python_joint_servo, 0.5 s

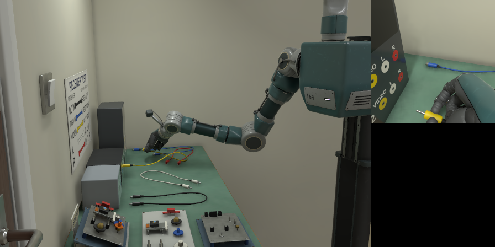R joints 10 26 21 85 -16 -70 99, 510 -585 41, 55 -17 -82, -29 -96 0, 0, tips 18 36 106, 19 56 108, 7 46 62, -10 44 55, -22 42 50. Torso joints 727. Base. Camera 874 922 495, -34 -92 -21, -94 35 -1
arm.servo_j([0.170, 0.462, 0.369, 1.489, -0.272, -1.226, 1.735])
arm.gripper.move(0.000)
arm.move_thumb(0.018, 0.036, 0.106)
arm.move_index(0.019, 0.056, 0.108)
arm.move_middle(0.007, 0.046, 0.062)
arm.move_ring(-0.010, 0.044, 0.055)
arm.move_little(-0.022, 0.042, 0.050)
torso.move(0.727)
base.move(0.000, 0.000, 0.000)

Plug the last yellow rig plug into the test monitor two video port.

arm.servo_j([0.265, 0.489, 0.338, 1.386, -0.248, -1.178, 1.689])
arm.move_thumb(0.019, 0.047, 0.099)
arm.move_index(0.021, 0.043, 0.100)
